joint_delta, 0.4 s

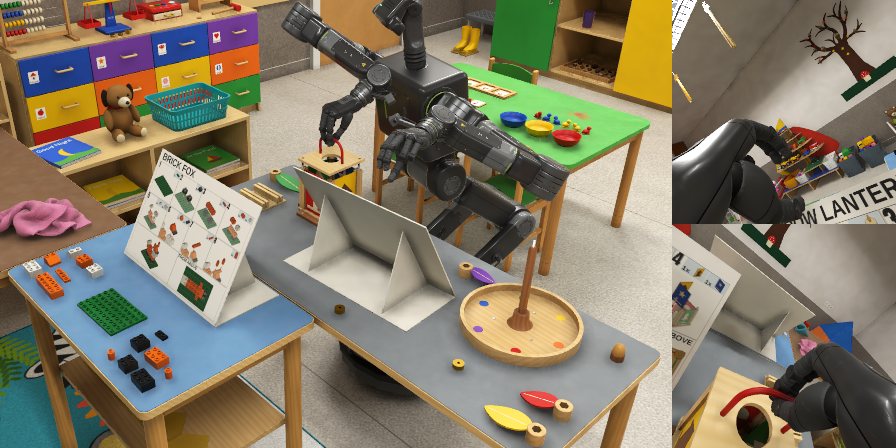R joints 136 1 -95 127 69 -98 125, 375 66 969, 34 0 -94, 94 2 34, 0, tips 15 40 124, 24 50 125, 7 49 125, -10 41 60, -22 41 54. L joints 144 104 -108 140 24 -73 65, 442 475 1072, 67 37 -64, -56 -31 -77, 46, tips 15 -16 124, 24 -77 125, 6 -77 125, -10 -41 66, -22 -39 60. Torso joints 171. Base. Camera 1268 1744 1812, -41 -76 -51, -88 47 2

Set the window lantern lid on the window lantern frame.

R493495492503492500509500t500505498i499498500m500497499r500500500l500500500 L500500500500500500500499t500500500i500499500m500499500r500500500l500500500 B500500500
